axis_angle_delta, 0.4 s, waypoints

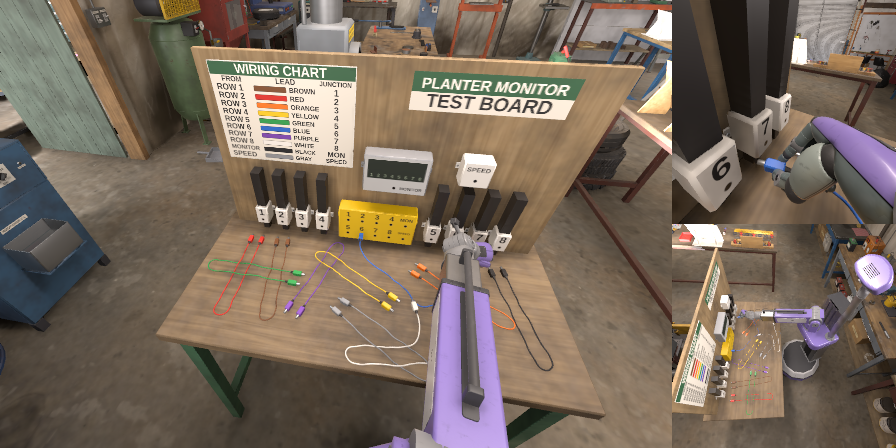R 628 -426 928, 52 -14 -84, -21 -98 3, 0, tips 14 38 121, 16 61 122, 6 33 81, -8 30 72, -17 31 63. Base. Camera 38 153 1692, 73 -14 -67, -19 -98 0

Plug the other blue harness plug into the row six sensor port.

position: 1.0 5.4 1.4; rotation: -0.31 0.19 -0.93 10.5; gripper: 0.0; thumb: 0.6 3.4 -1.9; index: 0.7 -3.6 -1.7; middle: 0.1 -0.1 -0.6; ring: 0.0 -0.2 -0.6; little: 0.1 -0.1 -0.4
base: 0.0 0.0 0.0
